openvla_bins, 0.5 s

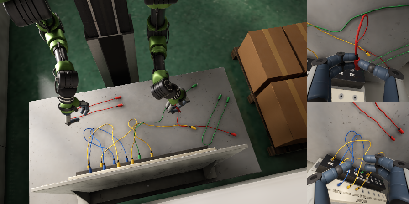R -345 73 1150, 22 51 83, 56 -76 32, 24, tips 0 -21 129, 12 20 131, -12 21 131. L 124 35 1224, 10 53 84, 91 -38 13, 4, tips 0 9 126, 12 -13 130, -12 -12 131. Base. Camera 2153, 0 -38 -93

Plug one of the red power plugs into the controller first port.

128 129 128 128 128 128 49 128 128 128 128 128 128 128 128 128 152 204 154 130 147 173 0 128 128 128 128 128 128 128 128 128 128 128 128
